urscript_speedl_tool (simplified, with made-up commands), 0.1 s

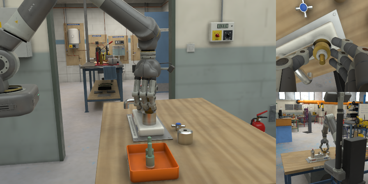R 38 225 934, 0 100 1, -37 1 -93, 38, tips 0 -33 177, 30 31 178, 0 29 179, -30 31 178. Camera 349, 0 19 98, 100 3 0

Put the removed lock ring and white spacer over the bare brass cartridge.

speedl(in_tool([0.000, 0.000, 0.000, -0.02, -0.02, 2.11]), a=5)
rq_move(216)
set_thumb([0.000, 0.000, 0.000])
set_index([0.000, 0.000, 0.000])
set_middle([0.000, 0.000, 0.000])
set_ring([0.000, 0.000, 0.000])
